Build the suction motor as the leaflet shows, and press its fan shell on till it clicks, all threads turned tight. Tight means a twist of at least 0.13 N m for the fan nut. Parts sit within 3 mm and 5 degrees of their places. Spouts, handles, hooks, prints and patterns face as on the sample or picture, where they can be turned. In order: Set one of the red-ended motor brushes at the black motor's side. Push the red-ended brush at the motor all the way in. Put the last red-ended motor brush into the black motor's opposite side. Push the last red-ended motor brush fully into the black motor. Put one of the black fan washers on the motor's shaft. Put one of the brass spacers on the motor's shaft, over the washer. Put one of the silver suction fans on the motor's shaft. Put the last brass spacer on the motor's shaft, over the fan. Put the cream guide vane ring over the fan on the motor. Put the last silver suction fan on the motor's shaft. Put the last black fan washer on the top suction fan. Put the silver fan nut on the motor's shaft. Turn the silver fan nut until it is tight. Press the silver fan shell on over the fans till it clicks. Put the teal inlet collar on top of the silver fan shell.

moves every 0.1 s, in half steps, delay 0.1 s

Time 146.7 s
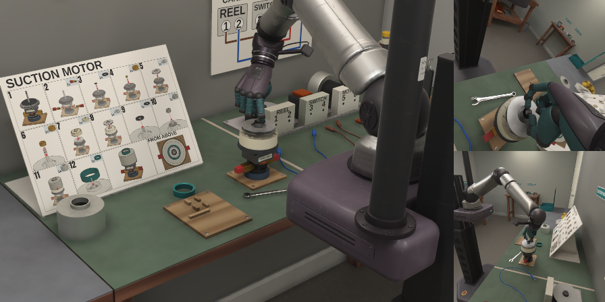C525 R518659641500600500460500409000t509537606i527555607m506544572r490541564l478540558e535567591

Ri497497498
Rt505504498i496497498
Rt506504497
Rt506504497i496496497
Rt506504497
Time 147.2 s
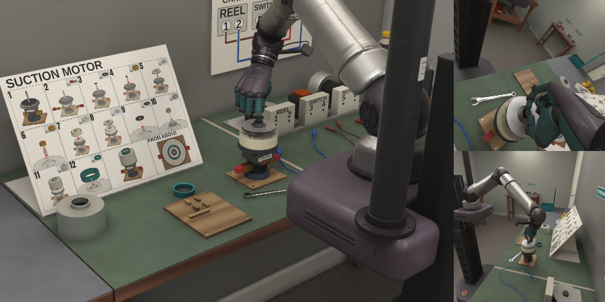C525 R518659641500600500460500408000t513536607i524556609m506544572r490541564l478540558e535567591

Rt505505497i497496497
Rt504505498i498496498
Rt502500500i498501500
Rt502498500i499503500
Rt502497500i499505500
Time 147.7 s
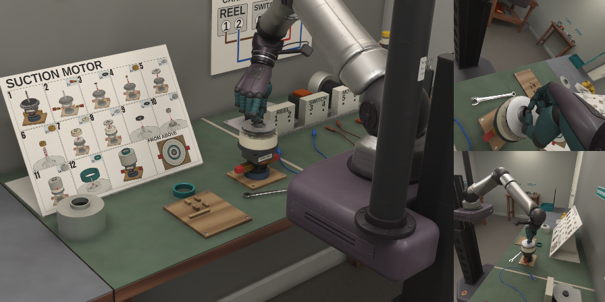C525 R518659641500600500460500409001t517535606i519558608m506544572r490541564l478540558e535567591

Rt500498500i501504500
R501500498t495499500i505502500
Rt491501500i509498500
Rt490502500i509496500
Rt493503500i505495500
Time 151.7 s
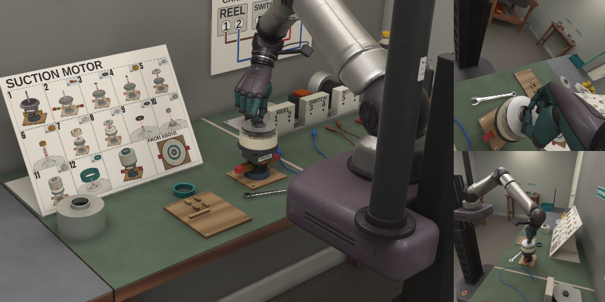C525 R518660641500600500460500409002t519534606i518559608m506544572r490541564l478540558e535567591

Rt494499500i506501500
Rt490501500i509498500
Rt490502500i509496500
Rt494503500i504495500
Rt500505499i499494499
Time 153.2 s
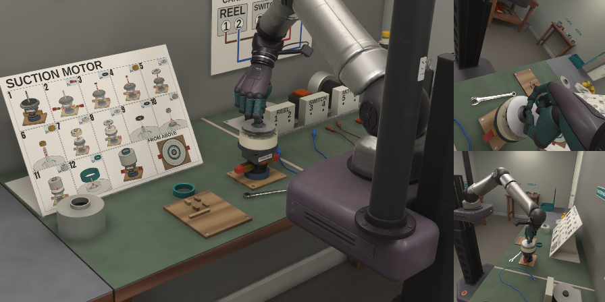C525 R518660641500600500460500408000t515536606i522557608m506544572r490541564l478540558e535567591

Rt504505498i499495498
Rt502498500i499502500
Rt502497499i499505499
Rt500497499i500505499
Rt496498500i504503500
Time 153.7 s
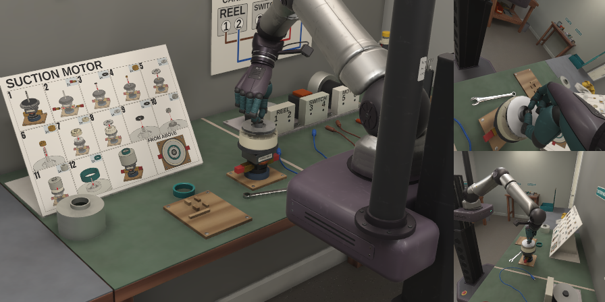C525 R518660641500600500460500409002t518535606i519559609m506544572r490541564l478540558e535567591

Rt492500500i508499500
Rt489502501i509496500
Rt493503501i506495500
Rt498504500i501495499
Rt503506499i497494499
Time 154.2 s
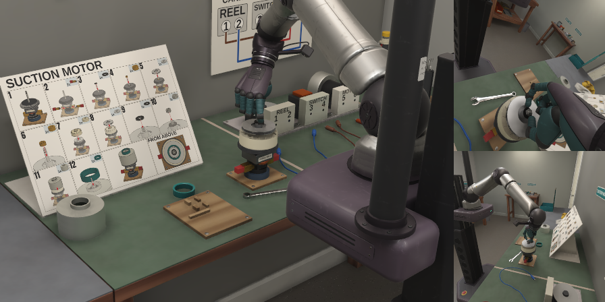C525 R518660641500600500460500409003t508534606i528559608m506544572r490541564l478540558e535567591

Rt505507498i496493498
Rt505505499i497495499
Ri497496498
Rt505504498i496497498
Rt506504497
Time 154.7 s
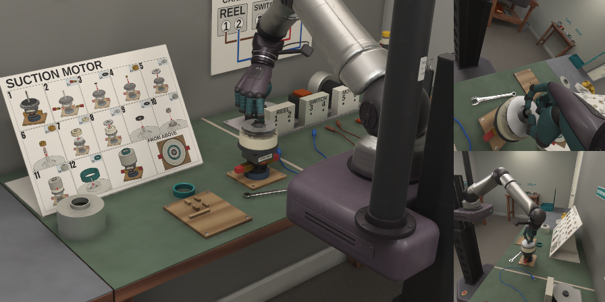C525 R518659642500600500460500409000t510537607i526555608m506544572r490541564l478540558e535567591

Rt506504497i496496497
Rt506504497i496496497
Rt506505497
Ri498496497
R501500498t504505498
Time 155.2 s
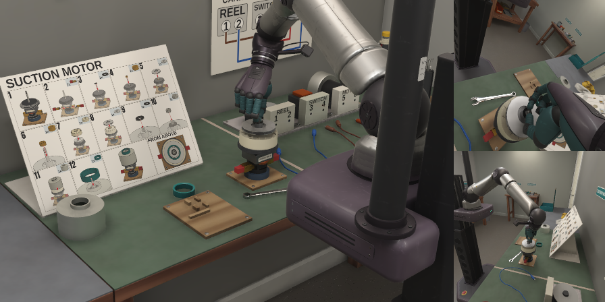C525 R518660641500600500460500408000t516535606i520557609m506544572r490541564l478540558e535567591

Rt502499500i499501500e508502503
Rt502498500i499504500
Rt501497500i499505500
Rt498498500i502503500
Rt493499500i506500500
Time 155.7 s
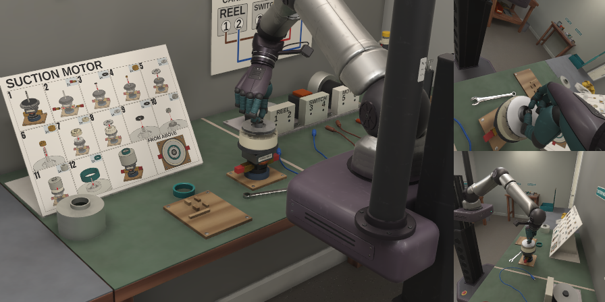C525 R518660641500600500460500409004t519533606i518561608m506544572r490541564l478540558e536567591

Rt490501500i509497500
Rt490502500i508496500
Rt496504499i504496499
Rt501506499i499494498
Rt505507499i496493498
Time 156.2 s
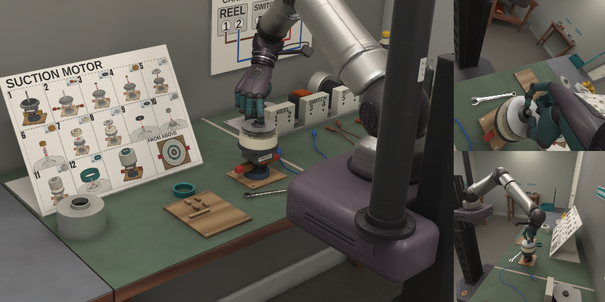C525 R518660641500600500460500409002t508534606i528558608m506544572r490541564l478540558e536567592

Rt505505499
Rt505504499i497496499
Rt505504498i496497498
Rt506504498
Ri496497497
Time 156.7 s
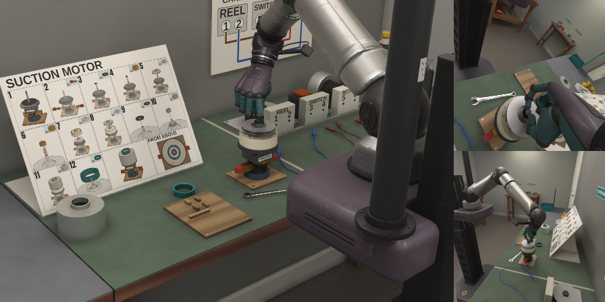C525 R518659641500600500460500409000t510537607i525556608m506544572r490541564l478540558e536567591

Rt506504497i497496497
Rt506504497i497496497
Rt506504497i497496497
hold
Rt502500500i498500500
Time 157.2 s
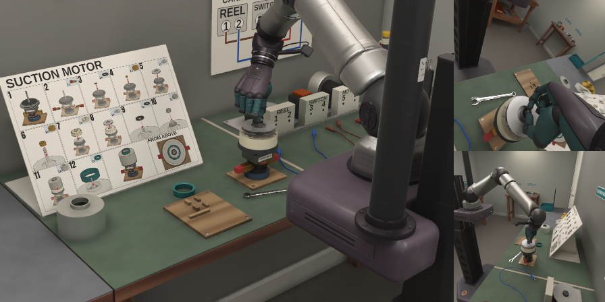C525 R518660641500600500460500409001t516535606i520558608m506544572r490541564l478540558e536567591

Rt501499500i499503500
Rt501497500i499505500
Rt500498500i501504500
Rt496499500i505502500
Rt491501500i508498500
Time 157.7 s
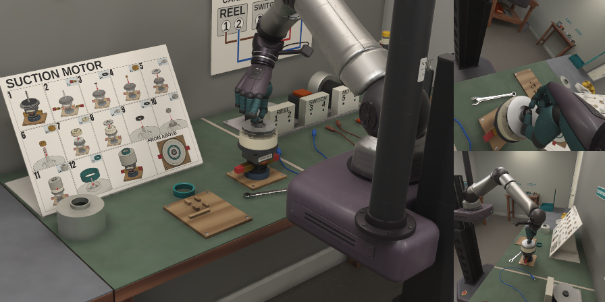C525 R518660641500600500460500409005t518533606i518562608m506544572r490541564l478540558e536567592

Rt489502500i509496500
Rt493503500i505495500
Rt499504500i501495499
Rt504506499i497494498
Rt506507499i496493498
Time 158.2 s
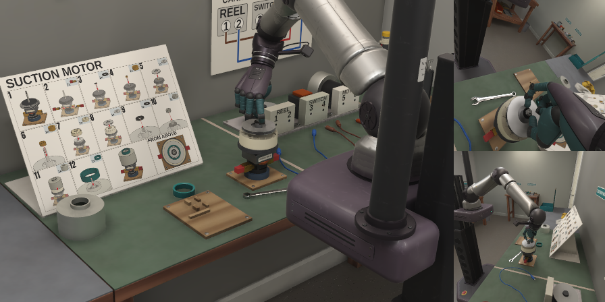C525 R518660641500600500460500409000t508536606i528557608m506544572r490541564l478540558e536567592

Rt505504499i497496499
Ri497496498
Rt505504498i496497498
Rt506504497
Rt506504497i496497497
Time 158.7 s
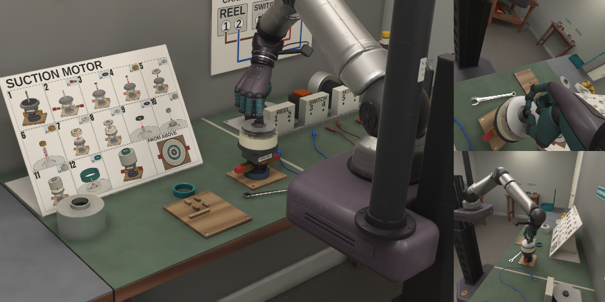C525 R518659641500600500460500409000t511536607i525556608m506544572r490541564l478540558e536567591

Rt506504497
Rt506505497i497496497
hold
Rt504505498
Rt502499500i499501500
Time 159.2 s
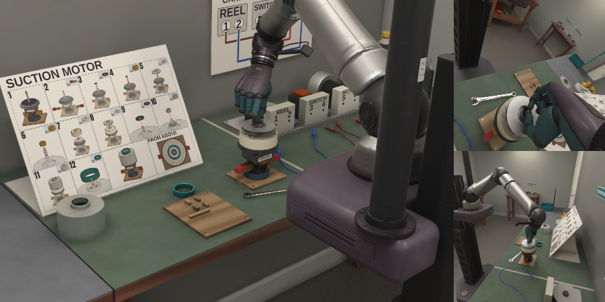C525 R518660641500600500460500409001t517535606i519558608m506544572r490541564l478540558e536567591

Rt502497500i499504500
Ri499505500
R501500498t497498500i503503500
Rt492500500i507500500
Rt489502500i509497500
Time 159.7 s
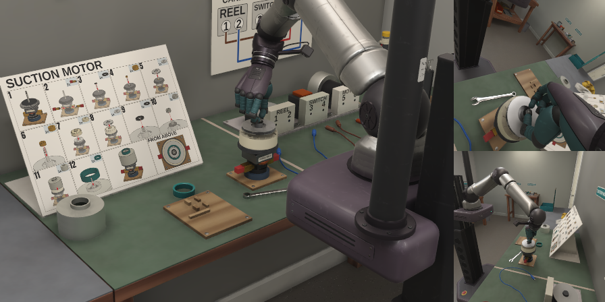C525 R518660641500600500460500409006t518533606i519562608m506544572r490541564l478540558e536567592

Rt492503500i507496500
Rt497504499i503495499
Rt502506499i498494499
Rt505507499i496493498
Rt505505499i496495498
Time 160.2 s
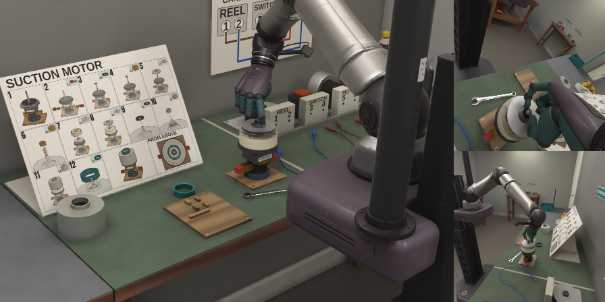C525 R518660641500600500460500409000t509537606i528556608m506544572r490541564l478540558e536567592

Rt505504499
Rt505503498i496496498
Rt506503498i496496498
Rt506504497i496496497
Rt507504497i497496497
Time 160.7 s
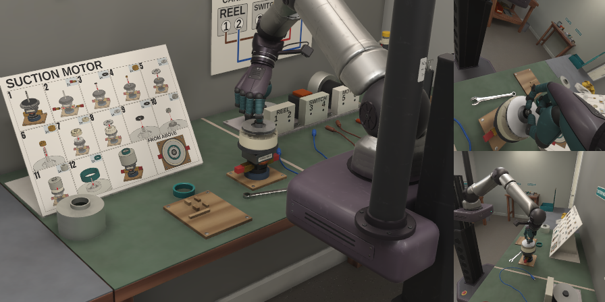C525 R518660641500600500460500409000t511536607i524556609m506544572r490541564l478540558e536567591

Ri497496497
Rt505505497
Rt504505498
Rt503499500i499501499
Rt502498500i498504500
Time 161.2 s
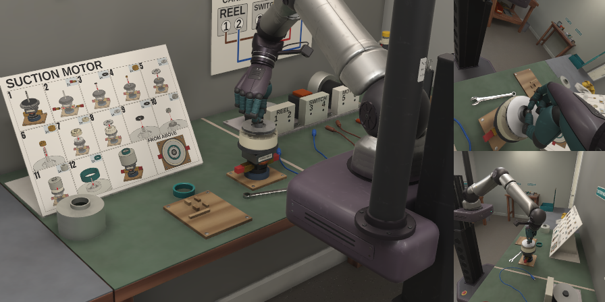C525 R518660641500600500460500409001t517535606i519558609m506544572r490541564l478540558e536567592

Rt502497500i499505500
Rt498498500i501504500
Rt494499500i506501500
Rt490501500i509498500
Rt490502500i509496500
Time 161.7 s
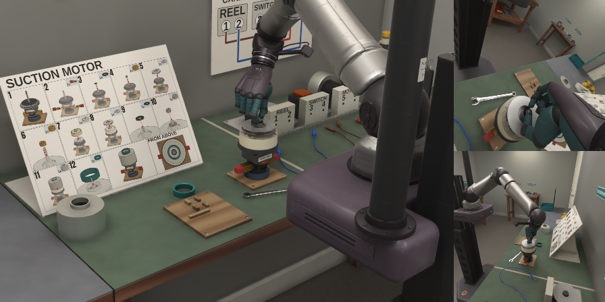C525 R518660641500600500460500409006t517532606i520563608m506544572r490541564l478540558e536567592

Rt494503500i504495499
Rt500505500i499494499
Rt504507499i496493498
Rt505507498i496493498
Rt505504499i497496499
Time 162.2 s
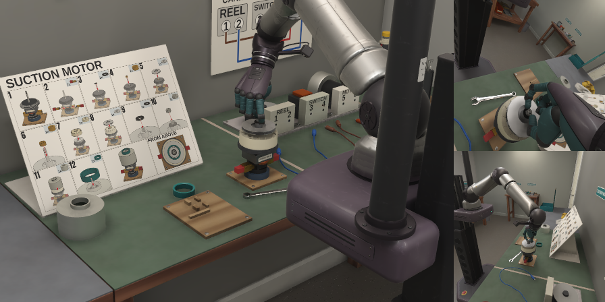C525 R518660641500600500460500409000t508536606i527556608m506544572r490541564l478540558e536567592

Ri497496498
Rt506504498i496497498
Rt506504497
Rt506504497i496496497
Rt506504497i497496497
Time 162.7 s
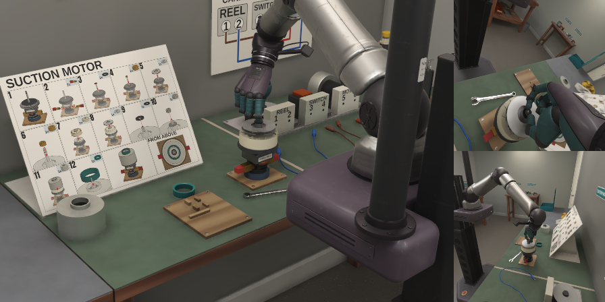C525 R518660641500600500460500409000t511536607i524556609m506544572r490541564l478540558e536567591

Rt506505497i497496497
hold
Rt504505498
Rt502499500i499502500
Rt502497499i499505499
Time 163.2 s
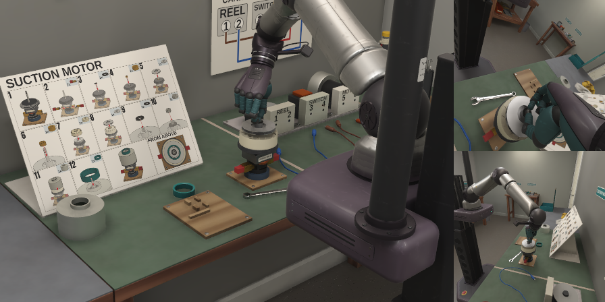C525 R518660641500600500460500409001t518535606i519558608m506544572r490541564l478540558e536567592

Rt500497500i500505500
Rt496498500i504503500
Rt492500500i508499500
Rt489502500i509496500
Rt492503500i506495500
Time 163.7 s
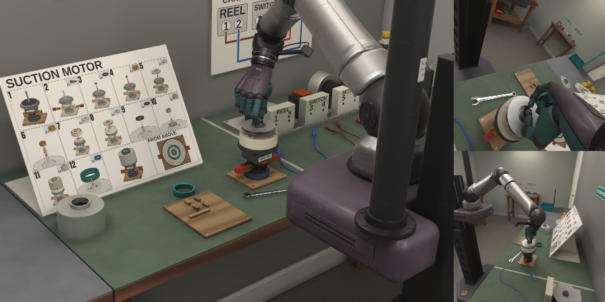C525 R518660641500600500460500409006t515533606i522562608m506544572r490541564l478540558e536567592

Rt497504500i501495499
Rt503506499i497494498
Rt505507499i495493498
Rt505505499i497495499
Rt505504499
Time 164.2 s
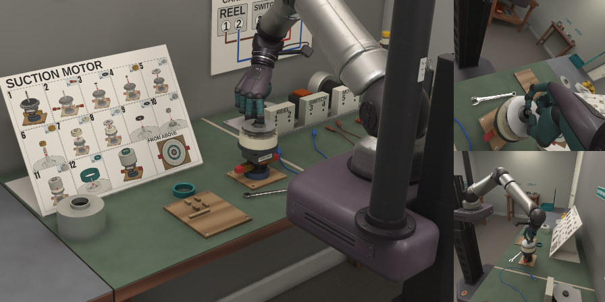C525 R518660641500600500460500409000t509537606i526555608m506544572r490541564l478540558e536567592

Rt505504498i497496498
Rt506504497
Rt507504497i496497497
Ri496496497
Rt506505497i496496497
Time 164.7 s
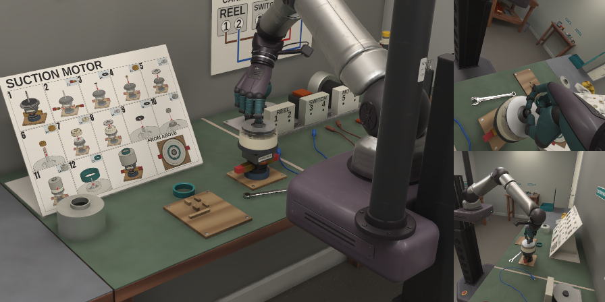C525 R518660641500600500460500409000t512536607i524556609m506544572r490541564l478540558e536567591

Rt505505497
hold
Rt502499500i499501500
Rt502498500i499504500
Rt502497500i500505500
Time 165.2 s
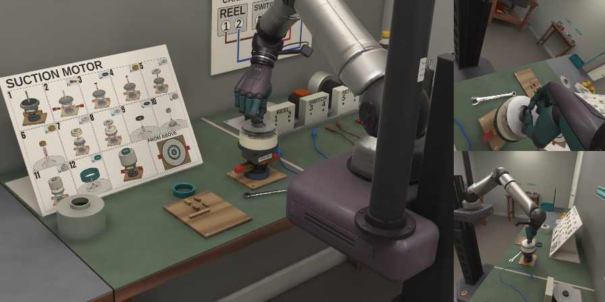C525 R518660641500600500460500409001t517535606i519558608m506544572r490541564l478540558e536567592

Rt498498500i502504500
Rt493499500i506500500
Rt490501500i509497500
Rt490502500i508496500
Rt496504499i504495499
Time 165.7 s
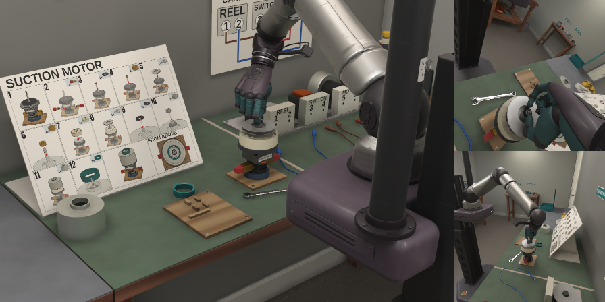C525 R518660641500600500460500409005t513533606i524561608m506544572r490541564l478540558e536567592

Rt501506499i499494498
Rt505507499i496493498
Rt505505499i496495498
Rt505504499
Ri497496498
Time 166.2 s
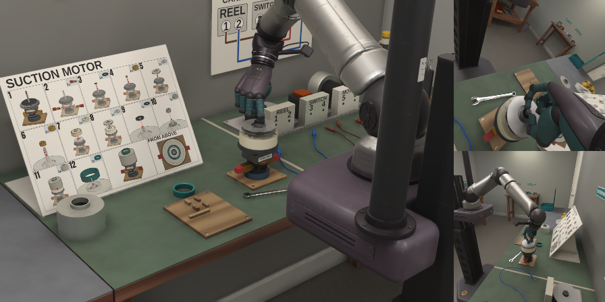C525 R518660641500600500460500409000t509537606i526555608m506544572r490541564l478540558e536567592

Rt505504498i496497498
Rt506504498
Rt506504497i496496497
Rt506504497i497496497
Rt506504497i497496497
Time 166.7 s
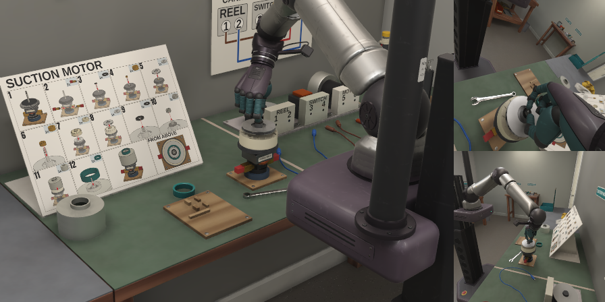C525 R518660641500600500460500409000t514536607i522557609m506544572r490541564l478540558e536567591

hold
Rt503500500i499500500
Rt502499500i499503500
Rt501497500i499505500
Rt499498500i501504500
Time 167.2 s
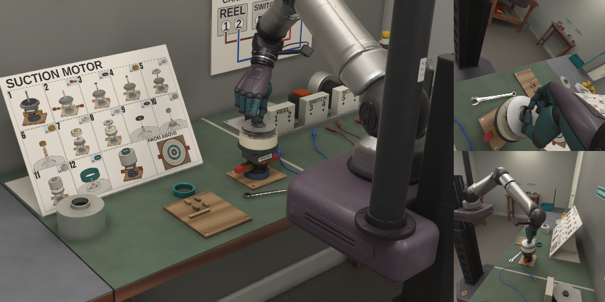C525 R518660641500600500460500409001t518535606i519558608m506544572r490541564l478540558e536567591

R501500498t495499500i505502500
Rt491501500i509498500
Rt490502500i509496500
Rt493503500i505496500
Rt499504499i500495499
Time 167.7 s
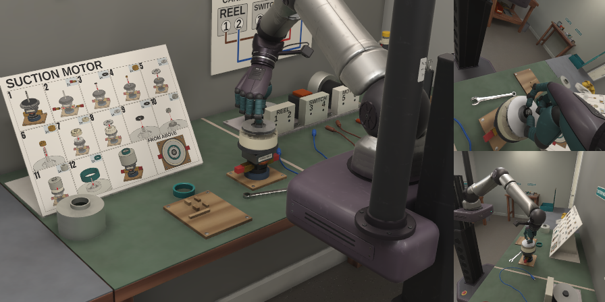C525 R518660641500600500460500409004t510534606i527560608m506544572r490541564l478540558e536567592

Rt503506499i496493498
Rt505507499i495493498
Rt505504500
Rt505504499i497496498
Rt506504498
